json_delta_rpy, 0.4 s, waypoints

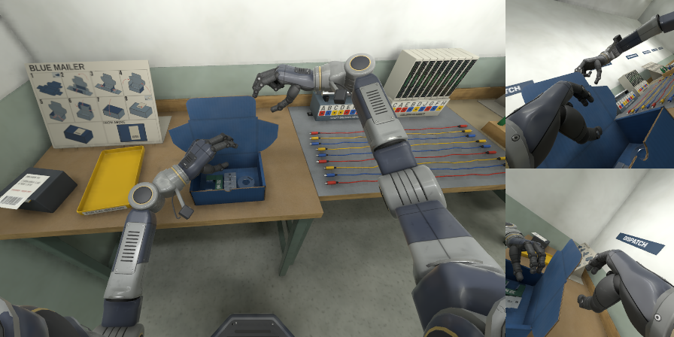R 646 -37 1098, 11 63 -77, 14 75 64, 52, tips 15 13 124, 24 81 125, 7 81 125, -10 40 66, -21 39 60. L 540 71 986, 60 -64 -48, -33 35 -88, 52, tips 15 -13 124, 24 -80 126, 6 -80 125, -10 -40 66, -22 -39 60. Base. Head 0 48. Camera 114 1 1404, 67 0 -75, 0 -100 0

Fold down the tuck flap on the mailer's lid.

{"right": {"position": {"x": -1.8, "y": 7.2, "z": 0.9}, "rotation": {"roll": 0.1, "pitch": -0.1, "yaw": 0.1}, "thumb": {"thumb_x": 0.0, "thumb_y": -0.3, "thumb_z": 0.0}, "index": {"index_x": 0.0, "index_y": -0.2, "index_z": 0.0}, "middle": {"middle_x": 0.0, "middle_y": -0.2, "middle_z": 0.0}, "ring": {"ring_x": -0.1, "ring_y": 0.0, "ring_z": -0.1}, "little": {"little_x": 0.4, "little_y": 0.0, "little_z": 0.2}}, "left": {"position": {"x": 1.9, "y": -1.9, "z": -0.1}, "rotation": {"roll": -0.4, "pitch": -0.5, "yaw": -0.4}, "thumb": {"thumb_x": 0.1, "thumb_y": 0.3, "thumb_z": 0.0}, "index": {"index_x": 0.0, "index_y": -0.2, "index_z": 0.0}, "ring": {"ring_x": 0.0, "ring_y": 0.0, "ring_z": 0.1}, "little": {"little_x": 0.2, "little_y": 0.0, "little_z": 0.1}}, "head": {"pan": 0.0, "tilt": -0.1}}
